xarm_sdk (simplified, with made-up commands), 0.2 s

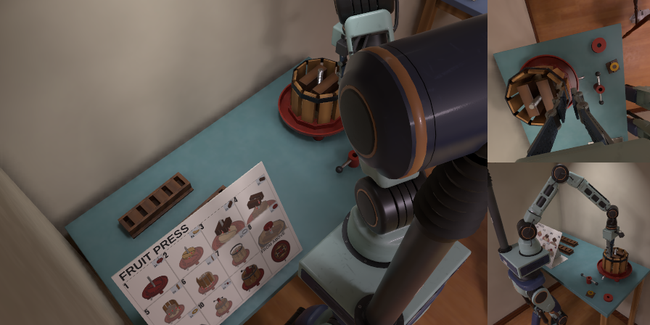R 406 -334 992, 0 -1 -100, -100 -5 0, 14. Base. Camera -132 437 1919, 47 -33 -82, -66 -75 -7
arm.set_servo_cartesian([406.0, -334.4, 992.4, -179.8, -0.6, -86.9])
arm.set_gripper_position(87)
base.move(0.0, 0.0, 0.0)

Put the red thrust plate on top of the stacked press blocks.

arm.set_servo_cartesian([371.2, -359.2, 979.3, -179.8, -0.6, -86.4])
arm.set_gripper_position(333)
base.move(-0.1, -0.1, 0.0)
